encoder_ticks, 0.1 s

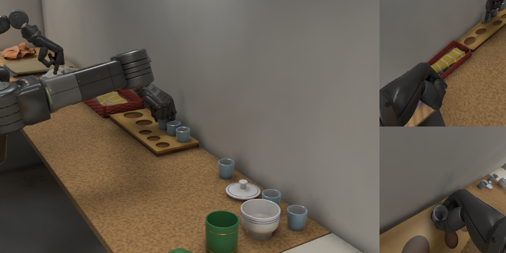R joints 110 16 -108 77 -114 94 -40, 646 -127 53, 25 8 -97, 30 -95 0, 24, tips 15 19 124, 15 70 126, 7 45 63, -10 43 56, -22 42 51. L joints 104 72 -78 95 99 -68 -1, 539 355 152, -5 -9 -99, -90 44 0, 0, tips 21 -44 81, 17 -48 125, 6 -43 74, -10 -40 66, -22 -39 60. Torso joints 167. Base. Camera -392 -1237 602, 68 65 -35, 69 -72 0
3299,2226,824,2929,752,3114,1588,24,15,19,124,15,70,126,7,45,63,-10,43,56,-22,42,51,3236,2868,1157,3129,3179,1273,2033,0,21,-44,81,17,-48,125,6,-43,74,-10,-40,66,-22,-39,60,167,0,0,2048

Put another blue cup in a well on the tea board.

3295,2225,822,2925,750,3110,1589,9,15,31,123,16,58,123,7,45,63,-10,43,56,-22,42,51,3236,2867,1157,3128,3179,1273,2033,0,21,-44,81,17,-48,124,6,-43,74,-10,-40,66,-22,-39,59,167,0,0,2048
